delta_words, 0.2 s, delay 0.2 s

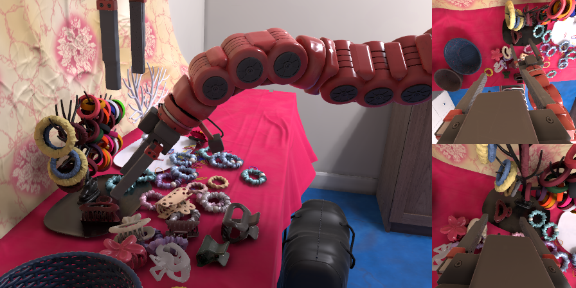R -147 363 699, -62 78 0, 0 0 100, 73. L -116 152 610, 0 100 0, 20 0 98, 80. Camera 439, 1 38 92, 100 -3 0

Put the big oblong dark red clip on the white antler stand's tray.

R right 55 up 11 near 7 ccw 19 tipright 2 open 7 L left 1 tipaway 0
